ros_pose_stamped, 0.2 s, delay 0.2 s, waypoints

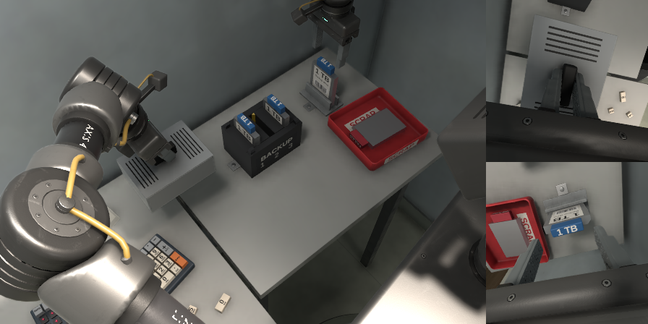R 551 -378 163, 0 1 -100, 98 -19 0, 70. L 582 79 232, -5 -33 -94, -99 15 0, 15. Camera 102 324 968, 40 -37 -84, -72 -69 -5
right_pose: {position: {x: 0.5511, y: -0.3779, z: 0.1630}, orientation: {x: -0.771, y: -0.636, z: -0.002, w: 0.002}}
right_gripper: {position: 0.0695}
left_pose: {position: {x: 0.5818, y: 0.0788, z: 0.2319}, orientation: {x: 0.642, y: -0.747, z: 0.111, w: 0.131}}
left_gripper: {position: 0.0151}

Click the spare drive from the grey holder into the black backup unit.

right_pose: {position: {x: 0.5519, y: -0.3773, z: 0.1483}, orientation: {x: -0.773, y: -0.635, z: -0.003, w: 0.000}}
right_gripper: {position: 0.0645}
left_pose: {position: {x: 0.5822, y: 0.0789, z: 0.2319}, orientation: {x: 0.646, y: -0.743, z: 0.113, w: 0.132}}
left_gripper: {position: 0.0000}
